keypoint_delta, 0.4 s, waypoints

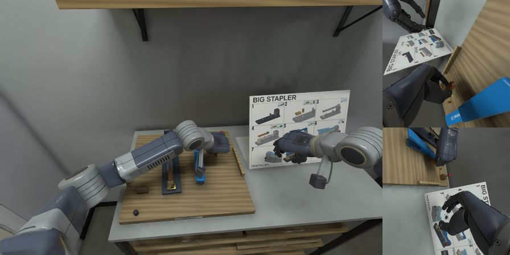R 325 458 371, 30 91 29, -70 0 72, 29, tips 15 25 124, 24 69 126, 6 68 125, -10 41 66, -21 39 60. L 93 527 453, -7 85 52, -100 -4 -8, 1, tips 15 -36 124, 16 -59 125, 6 -44 64, -10 -41 57, -21 -40 52. Base. Camera 610, 0 66 75, 100 0 0

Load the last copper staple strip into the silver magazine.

R499500500t500499500i500500500m500500500r500500500l499500499 L419476471488499498479501497t502489496i502511497m500499499r499498498l500500500
